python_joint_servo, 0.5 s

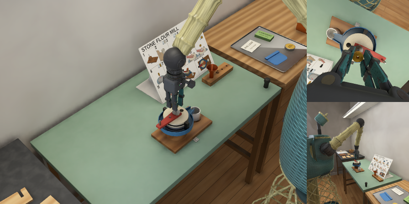R joints 131 12 36 114 124 42 -104, 638 -13 198, -1 0 -100, 17 99 0, 26. Torso joints 735. Base. Camera 116 1023 1299, 38 -62 -69, -87 -49 -3
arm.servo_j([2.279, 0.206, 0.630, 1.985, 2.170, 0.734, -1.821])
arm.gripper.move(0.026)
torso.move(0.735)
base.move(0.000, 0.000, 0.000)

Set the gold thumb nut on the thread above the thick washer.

arm.servo_j([2.272, 0.197, 0.622, 1.997, 2.154, 0.712, -1.800])
arm.gripper.move(0.018)
